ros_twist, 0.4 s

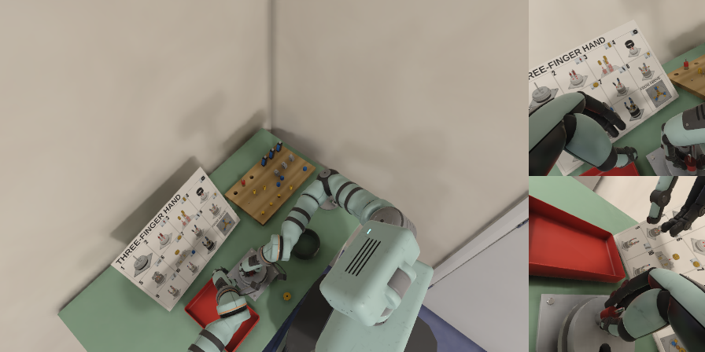R 377 -13 882, -1 2 -100, 80 60 0, 9, tips 12 29 104, 20 50 105, 5 50 105. L 407 57 982, 2 -41 -91, -99 12 -8, 24, tips 13 -21 104, 18 -58 105, 4 -58 105. Base. Camera 130 259 2086, 30 -44 -85, -84 -54 -1

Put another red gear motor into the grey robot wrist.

right_twist: {linear: {x: 0.000, y: 0.000, z: 0.000}, angular: {x: 0.00, y: 0.00, z: 0.00}}
right_gripper: {position: 0.018}
right_thumb: {thumb_x: -0.003, thumb_y: -0.031, thumb_z: 0.006}
right_index: {index_x: 0.003, index_y: 0.028, index_z: 0.005}
right_middle: {middle_x: 0.000, middle_y: 0.023, middle_z: 0.003}
left_twist: {linear: {x: 0.000, y: 0.000, z: 0.000}, angular: {x: 0.00, y: 0.00, z: 0.00}}
left_gripper: {position: 0.024}
left_thumb: {thumb_x: 0.000, thumb_y: 0.000, thumb_z: 0.000}
left_index: {index_x: 0.000, index_y: 0.000, index_z: 0.000}
left_middle: {middle_x: 0.000, middle_y: 0.000, middle_z: 0.000}
cmd_vel: {linear: {x: 0.000, y: 0.000}, angular: {z: 0.000}}
